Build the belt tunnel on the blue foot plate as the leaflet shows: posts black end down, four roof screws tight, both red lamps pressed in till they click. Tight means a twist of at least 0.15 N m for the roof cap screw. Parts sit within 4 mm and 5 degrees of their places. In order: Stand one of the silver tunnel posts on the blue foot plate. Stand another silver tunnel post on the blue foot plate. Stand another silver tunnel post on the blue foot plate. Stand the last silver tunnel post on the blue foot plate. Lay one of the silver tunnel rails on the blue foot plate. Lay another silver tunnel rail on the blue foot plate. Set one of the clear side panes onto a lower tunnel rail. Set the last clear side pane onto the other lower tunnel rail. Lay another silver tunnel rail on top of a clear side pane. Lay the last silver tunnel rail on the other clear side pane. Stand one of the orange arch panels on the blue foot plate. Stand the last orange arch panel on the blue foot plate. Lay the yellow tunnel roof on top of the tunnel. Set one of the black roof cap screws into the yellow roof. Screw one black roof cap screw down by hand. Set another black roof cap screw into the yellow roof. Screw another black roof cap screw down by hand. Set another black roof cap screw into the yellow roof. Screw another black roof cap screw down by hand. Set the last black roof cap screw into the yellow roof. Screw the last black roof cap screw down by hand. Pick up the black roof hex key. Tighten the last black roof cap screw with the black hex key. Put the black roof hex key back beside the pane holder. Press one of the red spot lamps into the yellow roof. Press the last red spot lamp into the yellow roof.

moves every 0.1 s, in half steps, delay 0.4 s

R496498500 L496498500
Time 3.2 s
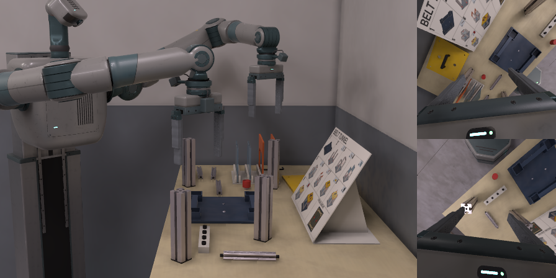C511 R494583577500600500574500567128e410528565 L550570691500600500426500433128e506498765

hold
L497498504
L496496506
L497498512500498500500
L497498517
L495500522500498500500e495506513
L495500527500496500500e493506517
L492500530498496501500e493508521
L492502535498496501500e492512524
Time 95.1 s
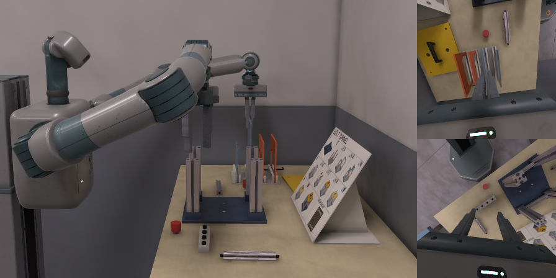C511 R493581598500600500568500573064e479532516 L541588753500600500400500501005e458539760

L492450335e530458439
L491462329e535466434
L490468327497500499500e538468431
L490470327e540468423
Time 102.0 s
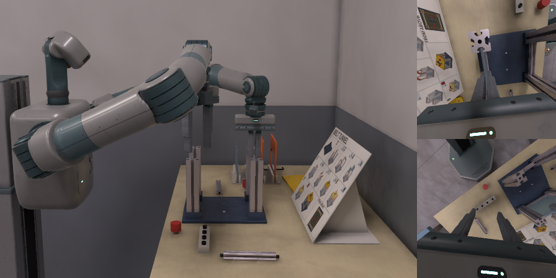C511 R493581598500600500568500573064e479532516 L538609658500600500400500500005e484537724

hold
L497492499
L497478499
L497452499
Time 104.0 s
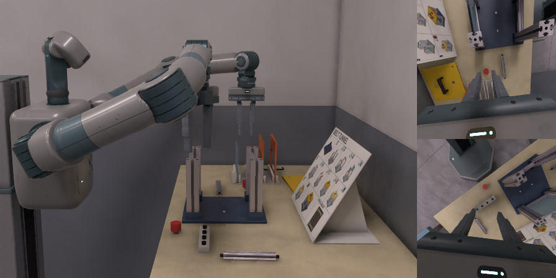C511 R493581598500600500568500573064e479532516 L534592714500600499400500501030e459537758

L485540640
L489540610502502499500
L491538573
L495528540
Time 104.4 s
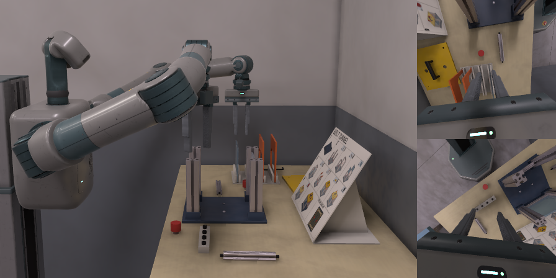C511 R493581598500600500568500573064e479532516 L531598742500600499400500501030e450544768

hold
hold
hold
L497498499
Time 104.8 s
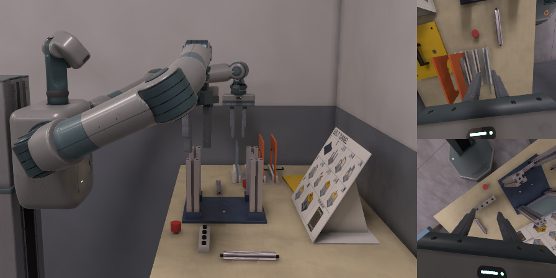C511 R493581598500600500568500573064e479532516 L530604759500600499400500501030e446549772

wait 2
L496504497
L496512497
L495530498501498502500
L496544500e503512501
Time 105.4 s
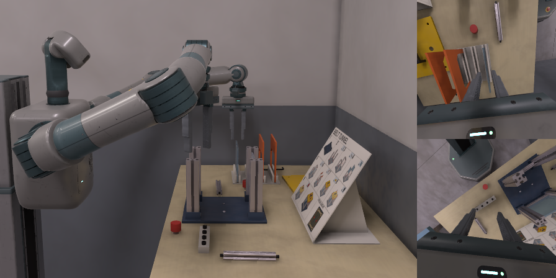C511 R493581598500600500568500573064e479532516 L530606761500600500400500501030e445550773

L496556500
L497558499
L496548497
L496532497
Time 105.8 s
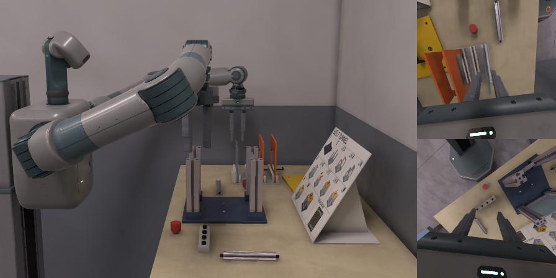C511 R493581598500600500568500573064e479532516 L529608761500600500400500501030e445551773

L496516497
hold
hold
L499498498500500500470
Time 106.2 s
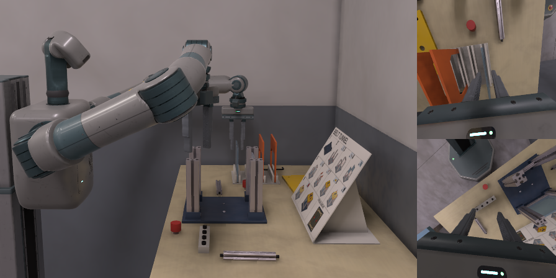C511 R493581598500600500568500573064e479532516 L529618761499600500400499501030e445554774

hold
hold
hold
hold
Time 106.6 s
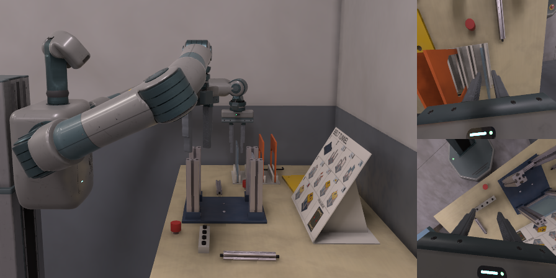C511 R493581598500600500568500573064e479532516 L529620761500600500400500501030e445555774

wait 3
L498496496
hold
hold
L496484497
L496468497
L496440497
L497418493
L489406477e505462487
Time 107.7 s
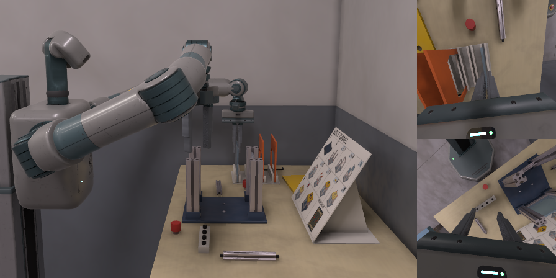C511 R493581598500600500568500573064e479532516 L529620761499600500400499501005e445554774

L479406452e503460488
L468410420e497456488
L457412392e497458488
L448416374498500501500e500460487
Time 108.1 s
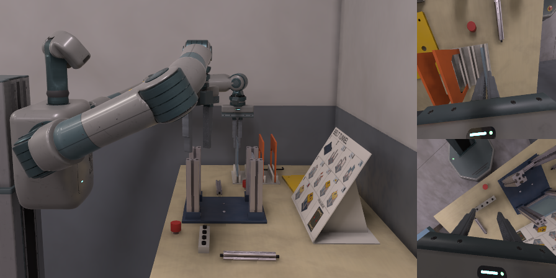C511 R493581598500600500568500573064e479532516 L529613761500600500400500501005e445552773

L444420365e503458483
L442424361e507456479
L441426360e513452472
L440428358e518448464
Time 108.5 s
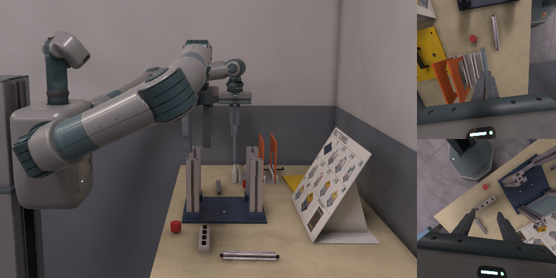C511 R493581598500600500568500573064e479532516 L524596747500600501400500501005e444544772

L440428358496500502500e521446461
L442428357e524440453
L442430357e526438448
L442430357e527434440
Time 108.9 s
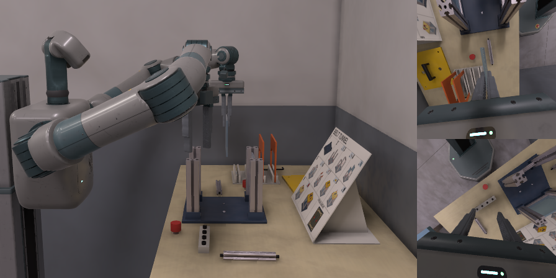C511 R493581598500600500568500573064e479532516 L515584725500600500400500500005e445536768

L439432356e528432433
L439434356498502501500e527430427
L440440353e527430423
L440452353e527434418
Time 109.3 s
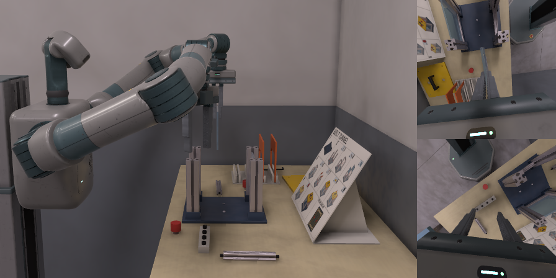C511 R493581598500600500568500573064e479532516 L506573702500600499400500500005e448526760

L442470357496500500500e527442418
L451502379e526464434
L463532409e527484454
L477546447
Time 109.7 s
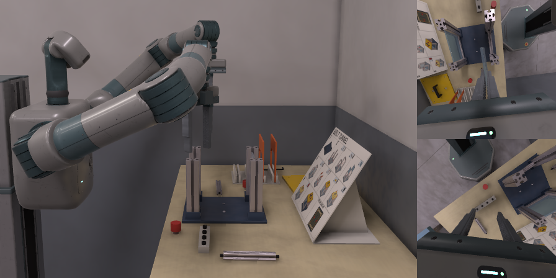C511 R493581598500600500568500573064e479532516 L497563679500600499400500501005e452514747

L488544475498500501500
L494528492
L496514497
hold
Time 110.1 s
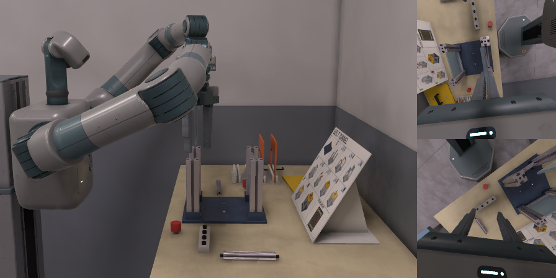C511 R493581597500600500568500573064e479532516 L489564660500600498400500501005e456509739

hold
hold
hold
hold
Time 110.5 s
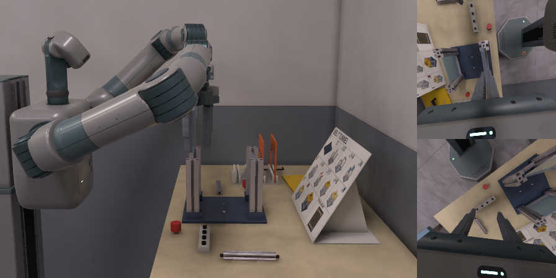C511 R493581598500600500568500573064e479532516 L488569659500600497400500501005e457510739

L498498501
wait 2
L498500501
L497504504
L497508504
L496510502
L496510502
L497508504
